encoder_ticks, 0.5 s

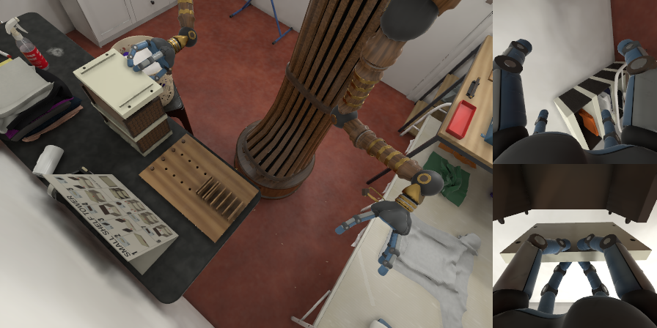R joints 76 81 -143 117 -72 -57 94, 663 -347 1071, 97 25 0, -18 68 71, 30, tips 0 -25 177, 23 -3 176, -3 25 177, -25 3 177. L joints 26 -8 50 123 53 -86 -21, 380 662 1000, 81 14 -57, -40 -59 -71, 195, tips 0 110 179, 110 0 179, 0 -110 179, -110 0 179. Torso joints 478. Base. Camera 823 462 1803, -34 -29 -90, -80 60 10
2918,2973,422,3378,1229,1398,3120,30,0,-25,177,23,-3,176,-3,25,177,-25,3,177,2339,1961,2616,3442,2656,1074,1805,195,0,110,179,110,0,179,0,-110,179,-110,0,179,478,0,0,2048

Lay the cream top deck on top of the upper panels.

2977,2908,455,3320,1152,1480,3150,15,-2,-5,166,2,15,163,14,-2,160,2,-16,159,2339,1960,2615,3442,2655,1076,1806,195,0,110,179,110,0,179,0,-110,179,-110,0,179,479,0,0,2048
